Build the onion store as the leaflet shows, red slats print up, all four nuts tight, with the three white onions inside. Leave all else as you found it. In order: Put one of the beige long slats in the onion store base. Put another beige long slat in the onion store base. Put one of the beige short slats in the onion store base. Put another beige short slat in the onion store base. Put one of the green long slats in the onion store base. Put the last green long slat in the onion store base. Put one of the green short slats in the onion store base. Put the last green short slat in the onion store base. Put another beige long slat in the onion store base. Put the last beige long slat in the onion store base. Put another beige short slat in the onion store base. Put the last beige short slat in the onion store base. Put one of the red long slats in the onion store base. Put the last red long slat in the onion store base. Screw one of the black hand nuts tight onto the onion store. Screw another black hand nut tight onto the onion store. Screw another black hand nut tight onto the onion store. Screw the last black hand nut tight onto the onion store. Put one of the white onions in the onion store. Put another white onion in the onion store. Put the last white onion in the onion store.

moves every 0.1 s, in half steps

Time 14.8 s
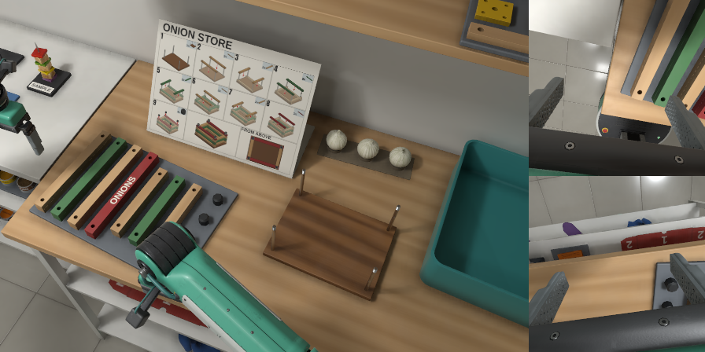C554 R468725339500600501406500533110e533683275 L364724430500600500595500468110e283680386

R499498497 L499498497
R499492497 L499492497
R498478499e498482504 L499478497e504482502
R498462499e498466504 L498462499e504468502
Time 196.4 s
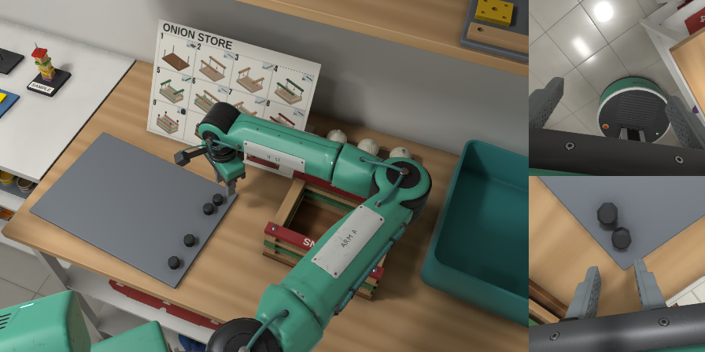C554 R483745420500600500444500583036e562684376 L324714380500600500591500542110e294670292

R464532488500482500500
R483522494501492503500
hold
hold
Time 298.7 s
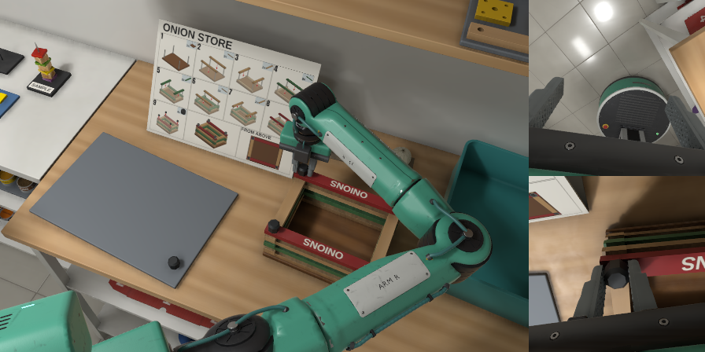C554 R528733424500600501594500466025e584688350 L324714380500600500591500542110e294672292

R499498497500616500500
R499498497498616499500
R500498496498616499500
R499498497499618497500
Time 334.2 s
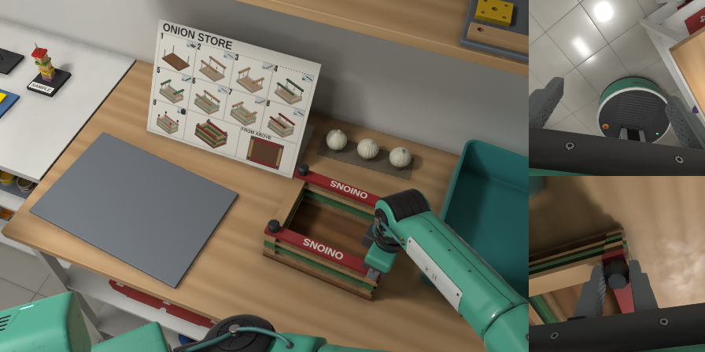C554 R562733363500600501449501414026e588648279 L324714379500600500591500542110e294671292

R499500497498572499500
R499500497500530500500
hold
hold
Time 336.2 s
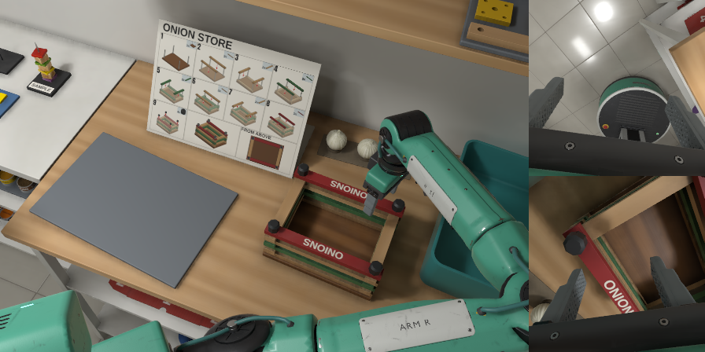C554 R567723400500600500432499427070e593656312 L324714380500600500591500542110e294671292

R533512605503482499500
R539518603503482499500
R541522602501482498500
R545524600501482498500
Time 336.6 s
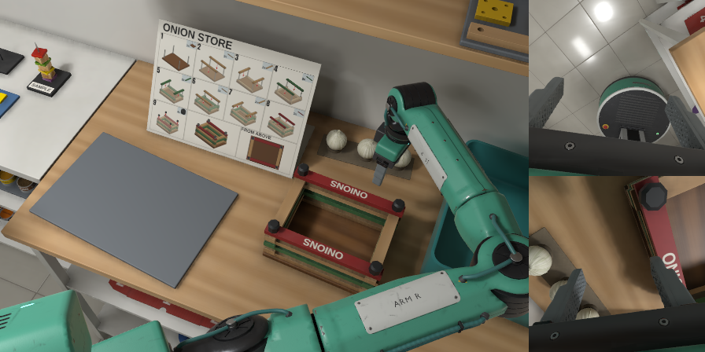C554 R575726422500600500442499419070e591669331 L324714380500600500591500542110e294671292

R548528597503482499500
R552532592503484499500
R554534588503484497500
R551536581502484496500
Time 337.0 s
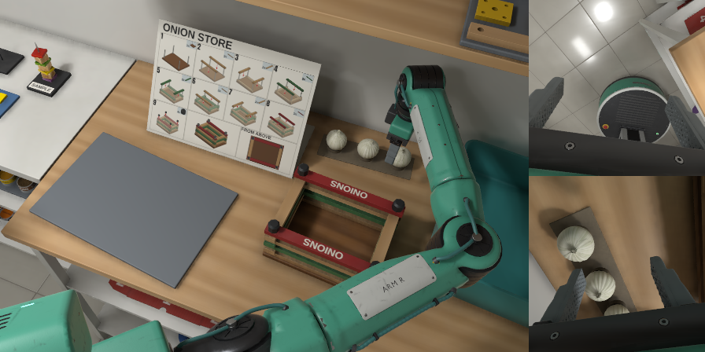C554 R585733442499600500452499412070e584687349 L324714380500600500591500542110e294671292

R545538571502486496500
R531536547502490496500
R518528524
R510512507
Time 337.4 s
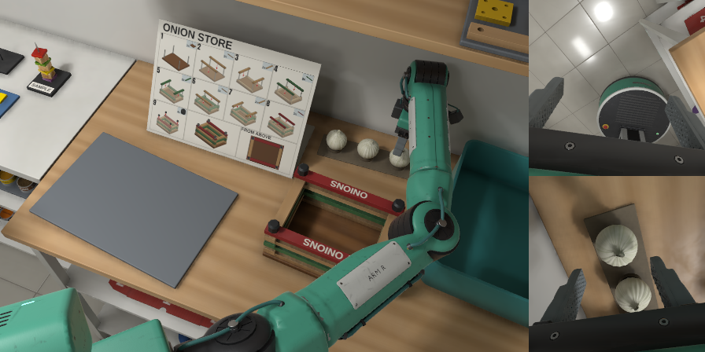C554 R592741453499600499458499409070e575697362 L324714380500600500591500541110e294671292

R504502500
hold
hold
R501506494
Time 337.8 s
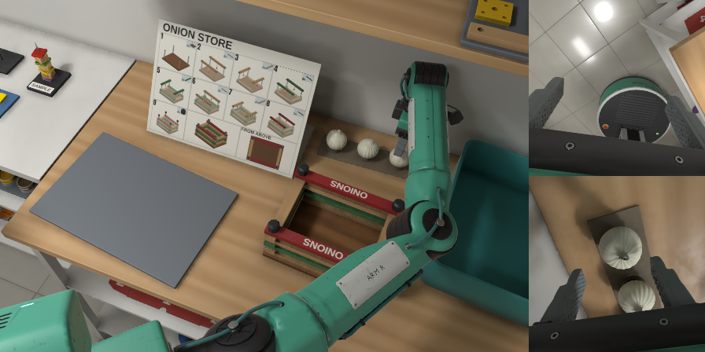C554 R593742453500600500458500409070e575697362 L324714380500600500591500542110e294671292

R502518490
R506530487
R506536487
R504536491
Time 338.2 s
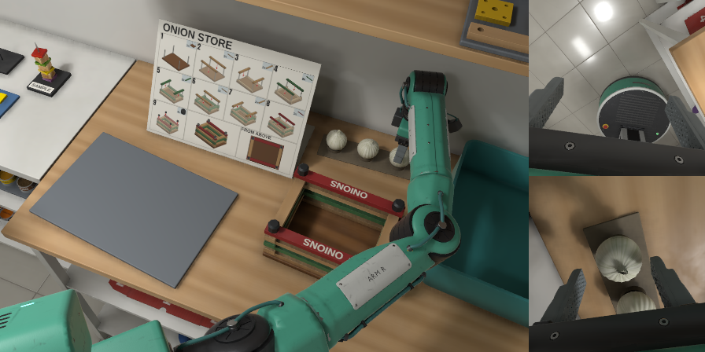C554 R594748452501600500458501409070e576698360 L324714380500600500591500542110e294671292

R501534494
R500530496
R500524496
R500512496
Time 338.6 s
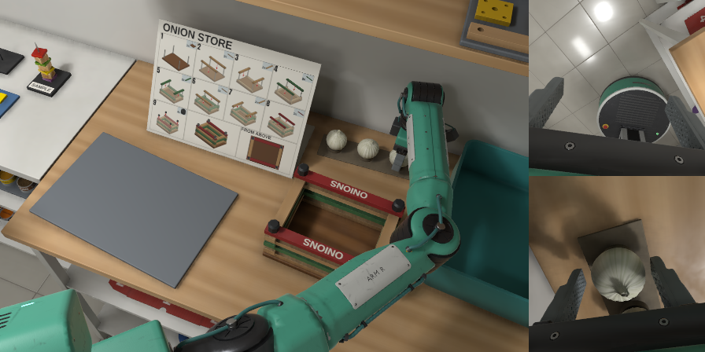C554 R594755452501600500458501409070e576700360 L324714380500600500591500542110e294671292

hold
R499496497
hold
R497498497500500500497
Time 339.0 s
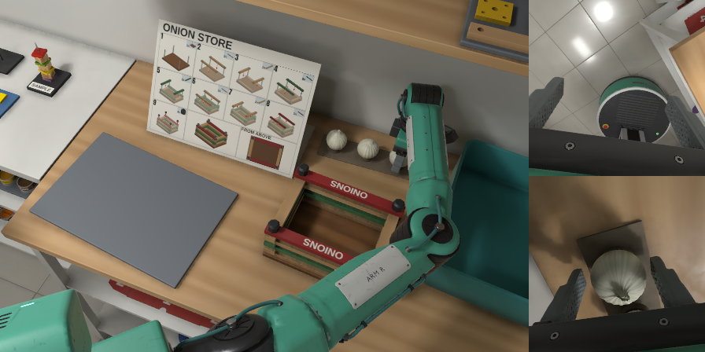C554 R594756452501600500458501409070e576700360 L324714380500600500591500542110e294671292

hold
R499496497500500500497
hold
R499496497500500500497
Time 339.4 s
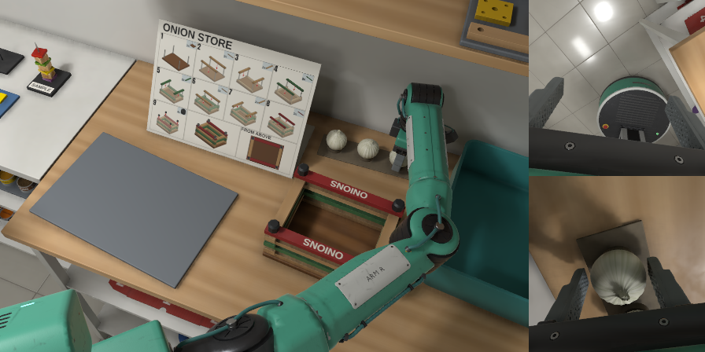C554 R594756452501600500458500409061e576700360 L324714380500600500591500542110e294671292

hold
R499496497500500500497
hold
R497498497502500501497
